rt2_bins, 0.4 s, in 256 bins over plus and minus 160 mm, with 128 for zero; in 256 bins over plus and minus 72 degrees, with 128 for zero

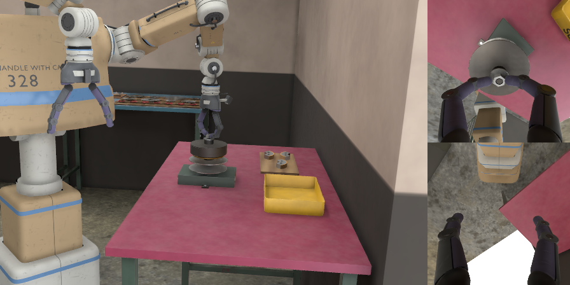R 284 7 280, 0 0 -100, 0 100 0, 126, tips 0 -74 146, 0 74 147. L 129 536 152, 0 0 -100, 100 -7 0, 21, tips 0 18 131, 0 -19 130. Base. Camera 1329 -482 513, -73 64 -23, 65 76 3

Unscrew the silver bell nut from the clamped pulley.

0 128 128 128 128 128 128 0 128 128 128 128 128 128 128 128 128 128 128 121 221 128 132 128 128 133 128 128 128 128
